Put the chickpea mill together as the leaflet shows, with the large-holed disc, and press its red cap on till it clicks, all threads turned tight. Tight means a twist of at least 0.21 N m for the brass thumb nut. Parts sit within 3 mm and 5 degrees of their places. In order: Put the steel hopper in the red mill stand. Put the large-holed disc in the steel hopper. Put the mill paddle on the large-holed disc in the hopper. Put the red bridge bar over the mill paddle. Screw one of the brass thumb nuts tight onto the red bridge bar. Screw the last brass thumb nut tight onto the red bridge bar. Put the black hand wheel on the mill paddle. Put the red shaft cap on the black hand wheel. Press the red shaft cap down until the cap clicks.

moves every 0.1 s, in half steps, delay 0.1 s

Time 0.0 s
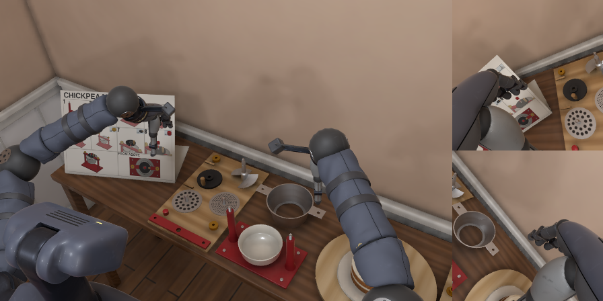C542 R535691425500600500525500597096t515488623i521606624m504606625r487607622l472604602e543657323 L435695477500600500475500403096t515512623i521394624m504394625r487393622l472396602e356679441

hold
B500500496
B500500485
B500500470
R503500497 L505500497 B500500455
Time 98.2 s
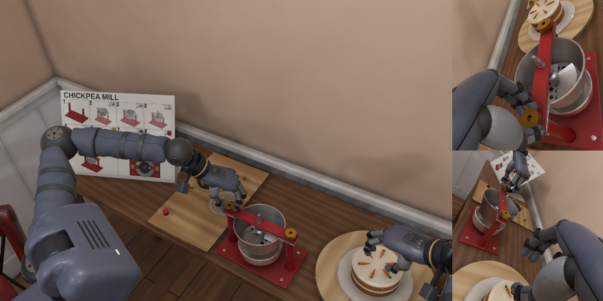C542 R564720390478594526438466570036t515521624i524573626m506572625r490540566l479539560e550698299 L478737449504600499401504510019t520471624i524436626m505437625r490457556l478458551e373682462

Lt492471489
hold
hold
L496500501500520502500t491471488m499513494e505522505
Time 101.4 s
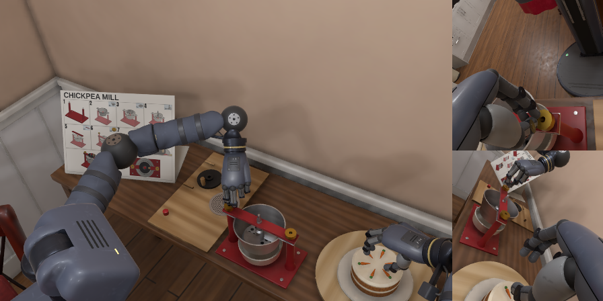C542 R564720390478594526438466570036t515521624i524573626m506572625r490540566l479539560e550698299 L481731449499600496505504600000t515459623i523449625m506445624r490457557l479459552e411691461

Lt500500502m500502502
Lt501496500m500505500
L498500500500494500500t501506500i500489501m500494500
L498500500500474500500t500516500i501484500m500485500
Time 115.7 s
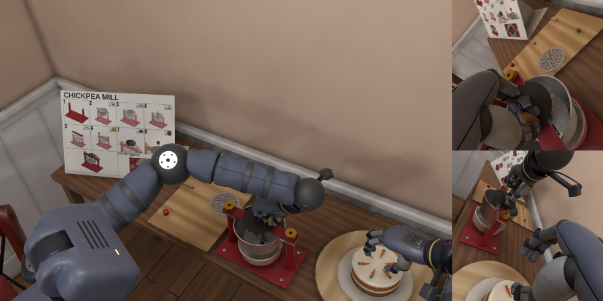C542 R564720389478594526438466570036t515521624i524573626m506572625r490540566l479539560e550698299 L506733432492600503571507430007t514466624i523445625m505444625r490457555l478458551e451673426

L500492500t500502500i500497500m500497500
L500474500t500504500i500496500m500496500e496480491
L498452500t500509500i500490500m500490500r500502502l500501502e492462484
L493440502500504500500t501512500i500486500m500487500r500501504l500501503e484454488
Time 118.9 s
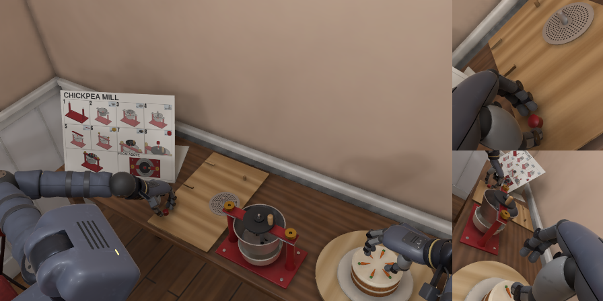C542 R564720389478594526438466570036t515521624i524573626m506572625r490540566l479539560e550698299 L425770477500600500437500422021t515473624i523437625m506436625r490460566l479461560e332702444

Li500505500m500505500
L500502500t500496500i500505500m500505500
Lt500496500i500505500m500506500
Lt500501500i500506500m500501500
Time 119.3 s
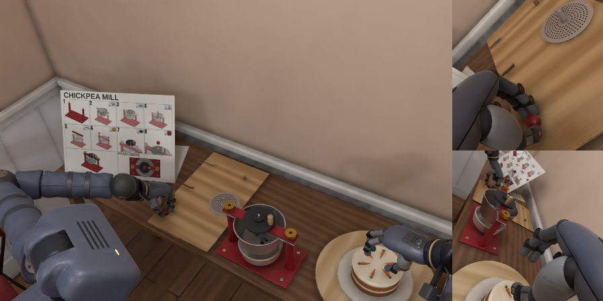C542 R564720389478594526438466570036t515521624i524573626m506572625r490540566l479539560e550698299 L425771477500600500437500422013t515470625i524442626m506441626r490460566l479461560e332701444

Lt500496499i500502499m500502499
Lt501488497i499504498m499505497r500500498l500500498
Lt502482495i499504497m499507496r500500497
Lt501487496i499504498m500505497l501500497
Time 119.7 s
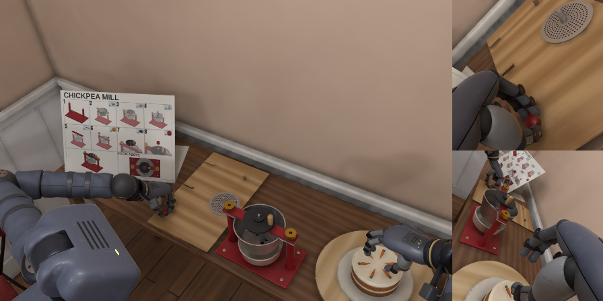C542 R564720389478594526438466570036t515521624i524573626m506572625r490540566l479539560e550698299 L425771477500600500437500422011t515469624i524443625m506442625r490460564l479461558e332701444

Lt501487496i499506498m500506497r500500497
L500496500r500500497l501499497
L500482500i498507498m499508497r500500497
L503460497500502500500
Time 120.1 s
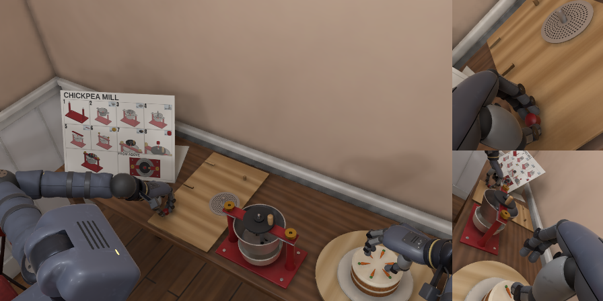C542 R564720390478594526438466570036t515521624i524573626m506572625r490540566l479539560e550698299 L425769477500600500437500422011t516468624i524443625m506442625r490460561l479460555e332702444

L517432490500504500500t501487496r500500497l500500498
L534412480500508500500m500507497l500500498
L558406467500510500500r500499497l500500498
L575410457500512502500l500499498
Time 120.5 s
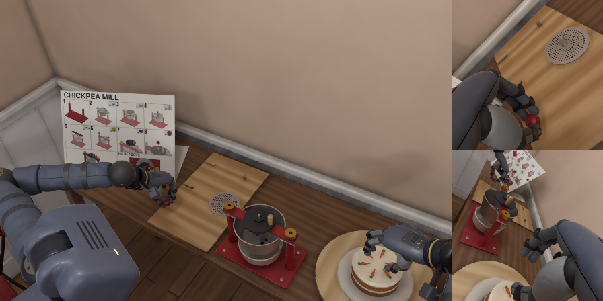C542 R564720389478594526438466570036t515521624i524573626m506572625r490540566l479539560e550698299 L432752473501600500433501426010t516468624i523443625m506442625r491460558l479460553e335698447

L587420450500514502500
L595430443500514500500t500486496r499499499
L601440441498516500500
L603446441498516500500i499508497r499499499l500499499
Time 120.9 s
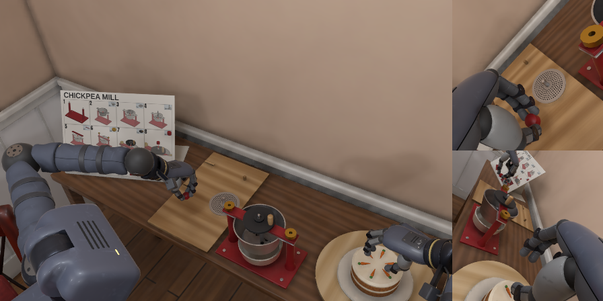C542 R564720389478594526438466570036t515521624i524573626m506572625r490540566l479539560e550698299 L453736462499600500425500433011t515468624i523443625m506442625r490459557l479459551e354685456

L604454439500516498500t501485495m500508497r500498499e609438519
L607460436500514498500e613440510
L609464436500514500500t501484495e621450501
L609472436500514500500e619460495
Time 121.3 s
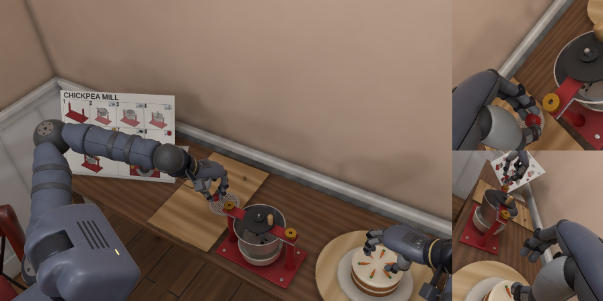C542 R564720389478594526438466570036t515521624i524573626m506572625r490540566l479539560e550698299 L476727449499600500418500442010t515468624i524444625m506442626r490457556l478458551e379673460

L604484439499512498500t501483495m500509496e613470487
L592494445499510498500i498508497
L568506459
L541516475500504498500t502483494m499509496
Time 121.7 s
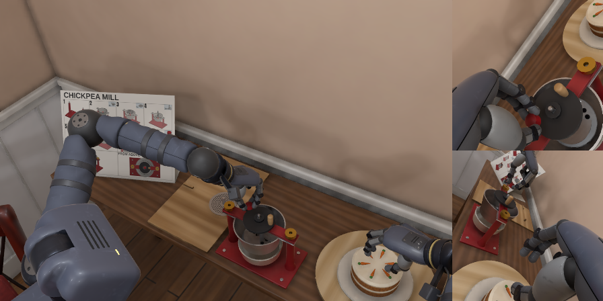C542 R564720389478594526438466570036t515521624i524573626m506572625r490540566l479539560e550698299 L496726437500600500414499448010t515468624i524444625m507442626r490457556l478458551e401668457

L517512490
L503504497500500500500
hold
hold
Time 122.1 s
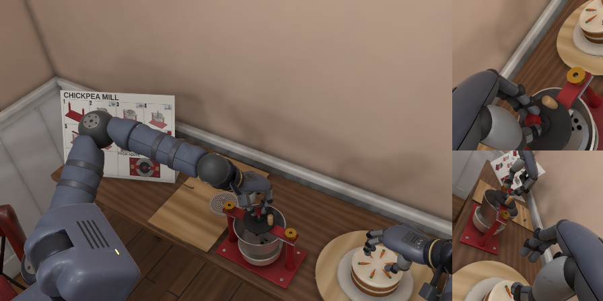C542 R564720389478594526438466570036t515521624i524573626m506572625r490540566l479539560e550698299 L498727436500600500414500449010t515468624i524444625m507442626r490457556l478458551e404669457

hold
L500500502
hold
L499500504
hold
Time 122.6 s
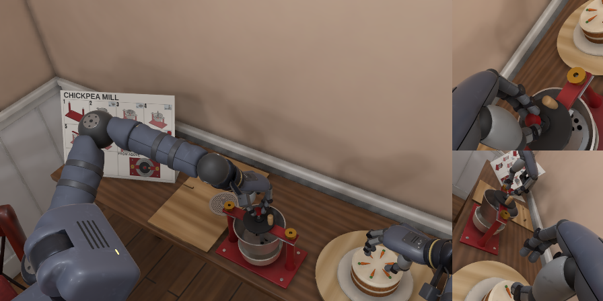C542 R564720389478594526438466570036t515521624i524573626m506572625r490540566l479539560e550698299 L498727436500600500414500449010t515468624i524444625m507442626r490457556l478458551e403669457

hold
hold
L500500498
L501502496500500498500
L501504496
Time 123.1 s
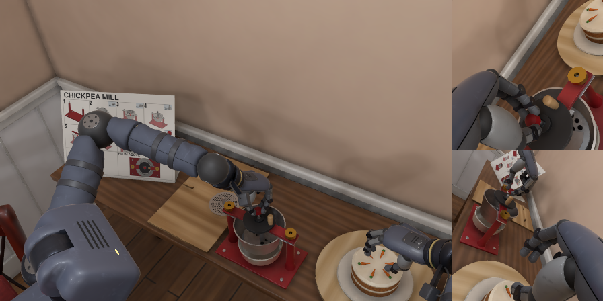C542 R564720389478594526438466570036t515521624i524573626m506572625r490540566l479539560e550698299 L499727436500600500414500449010t515468624i524444625m507442626r490457556l478458551e404669457

L500508498
L500510500
L500510500
L500508500
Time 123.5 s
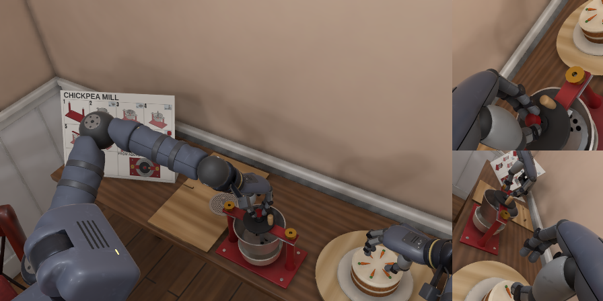C542 R564720389478594526438466570036t515521624i524573626m506572625r490540566l479539560e550698299 L499729436501600500414501449010t515468624i524444625m507442626r490457556l478458551e404670457

L500508500
L500508500
hold
hold
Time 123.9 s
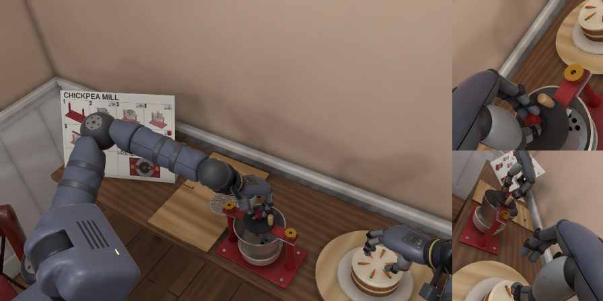C542 R564720389478594526438466570036t515521624i524573626m506572625r490540566l479539560e550698299 L499731436500600500414500449010t515468624i524444625m507442626r490457556l478458551e404671458

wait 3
L499498498
hold
hold
L500500500
hold
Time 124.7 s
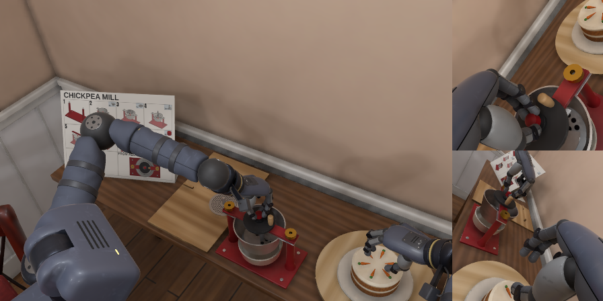C542 R564720389478594526438466570036t515521624i524573626m506572625r490540566l479539560e550698299 L499731436501600500414501449010t515468624i524444625m507442626r490457556l478458551e404671457

Lt502487497i498506498m499507497
Lt501496499i499502499m500503499
L500498500t500501500i500499500m500499500
L500494500t500502500i500498500m500498500
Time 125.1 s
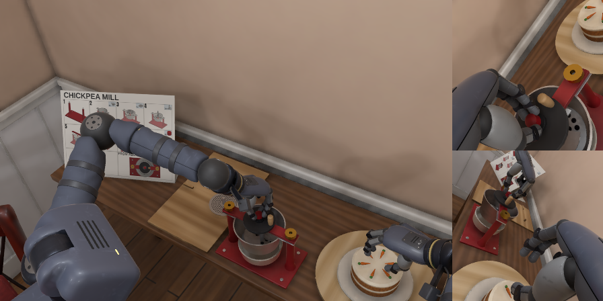C542 R564720389478594526438466570036t515521624i524573626m506572625r490540566l479539560e550698299 L499731436501600500414500449012t516470624i524443625m506442626r490457556l478458551e404671457

L500490500t500503500i500497500m500496500
L502484500t500503500i500496500m500496500
L503482503
L503486503t500499500i500495500m500496500r500501502l500501501e500488494
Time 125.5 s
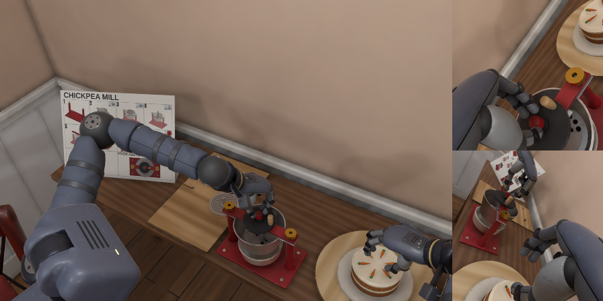C542 R564720389478594526438466570036t515521624i524573626m506572625r490540566l479539560e550698299 L499728436501600500414501449020t515473624i524439625m506437626r490457556l478458551e404670457

L500490502m500498500r500502506l501502505
Lr500502504l500502504
Lr500503504l501501506
Lr500502504l500501504
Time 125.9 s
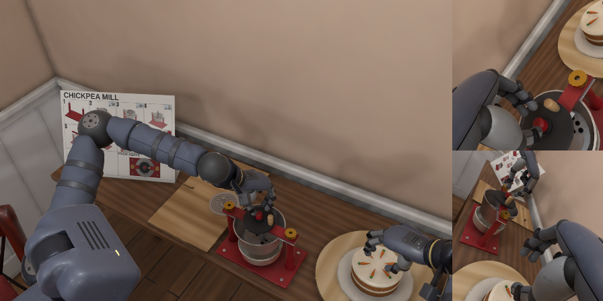C542 R564720389478594526438466570036t515521624i524573626m506572625r490540566l479539560e550698299 L499726436501600500414501449021t516471624i524435625m506435626r490460561l478460555e404668456

Ll501500504
Lt499496500i500504500m500505499r500499504
L502502500t499495500i500505500m500506499l500500501
L501504502500500502500t500495500i500505500m500506500
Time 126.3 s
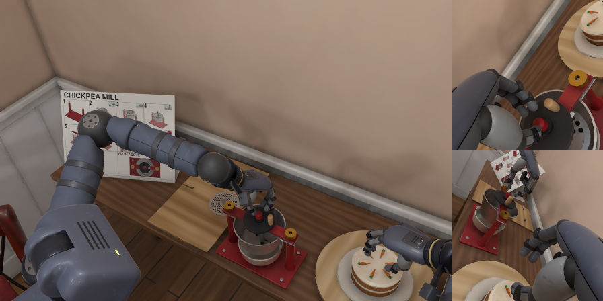C542 R564720389478594526438466570036t515521624i524573626m506572625r490540566l479539560e550698299 L499727436501600500414501449015t515468624i524438625m506439625r490460566l479461559e404668456

L500504502t500495500i500505500m500505500
L500504500t500496500i500505500m500505500
Lt500496500i500505500m500505500
Lt500495500i500505500m500505500
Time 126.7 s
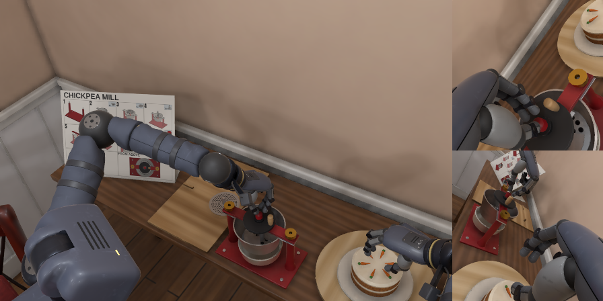C542 R564720389478594526438466570036t515521624i524573626m506572625r490540566l479539560e550698299 L499727437500600500414500449004t515463624i524444625m506445625r490460566l478461559e404669457

L500502500t500495500i500505500m500504500
L498508500t500495500m500503500
L498512500t500496499i499503499m500503499
L500514500t501491497i498505498m500505498r500500498l501500499
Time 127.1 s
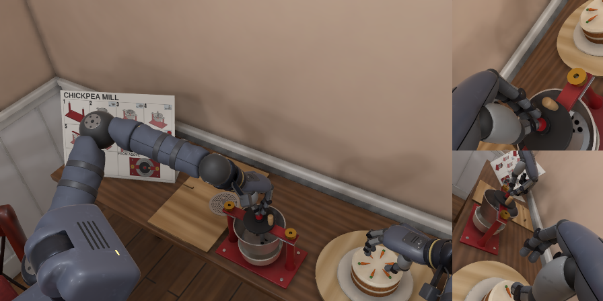C542 R564720389478594526438466570036t515521624i524573626m506572625r490540566l479539560e550698299 L499728436500600500414500449000t515459625i524449626m506449626r490460566l478461559e404669457

L500520500t501492497i499504499r500500497l501500498
L500526502
L500532502
L500536500i499502499r500499499l500500499
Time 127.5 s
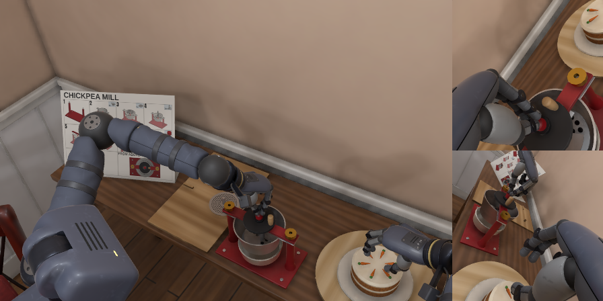C542 R564720389478594526438466570036t515521624i524573626m506572625r490540566l479539560e550698299 L499729436501600500414501449000t515460625i524451625m507449625r490460563l479461557e404670457

L500540500
L500544502
L501548502
L501550502
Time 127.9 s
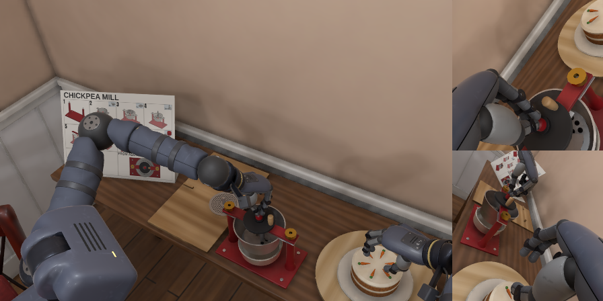C542 R563720389478594526438466570036t515521624i524573626m506572625r490540566l479539560e550698299 L499729436502600501414502449000t515460625i523451625m507449625r490459563l479461557e404670457

hold
L501552502
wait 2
L505500503t500495498i500499500m499501499
L500490502t500507500i501493501m500489501r500500501l500500501
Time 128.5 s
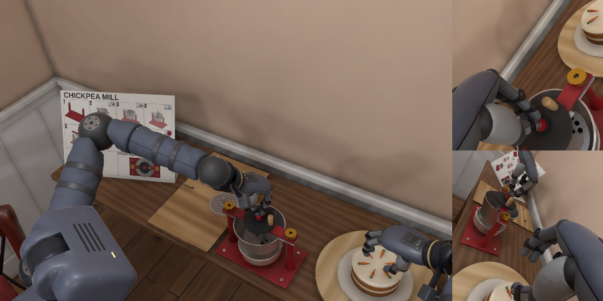C542 R563720389478594526438466570036t515521624i524573626m506572625r490540566l479539560e550698299 L499728436499600500414499449000t515459624i523450625m507449625r490459563l479461557e405670457

L491452502500502500500t500521501i503475502m501474502r500500502l500500502
L471410499500506498500t500526501i501476501m500473501e460464494
L440394501500512498500i499484499m499483499r500500502l500500502
L408410504500516500500t500510499i498490498
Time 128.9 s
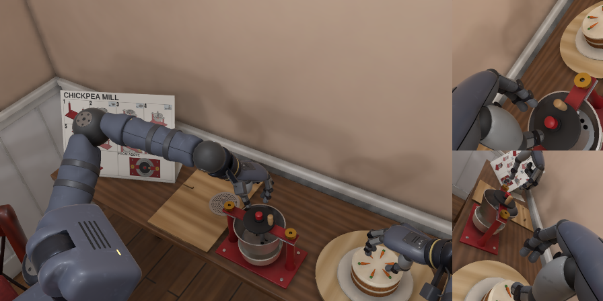C542 R564720389478594526438466570036t515521624i524573626m506572625r490540566l479539560e550698299 L493713437500600500412500453043t515482625i525426626m507423626r490459565l479461559e396665456

L389436507500516502500m500498499r500501501
L386458504499514504500
L405480501497510503500
L434496500498506501500e435516498
